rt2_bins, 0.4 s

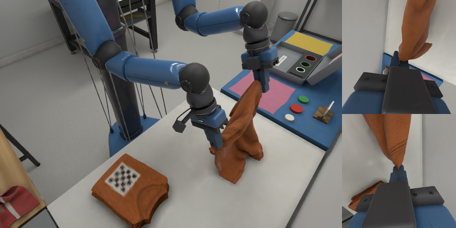R 619 -125 220, 42 7 -90, 91 -3 42, 4. L 620 112 291, 49 -9 -87, -87 -2 -49, 7. Base. Camera 761 -463 738, -47 47 -75, 72 70 0

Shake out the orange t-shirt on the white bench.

0 92 123 93 125 142 132 249 93 125 92 130 143 128 240 128 128 128
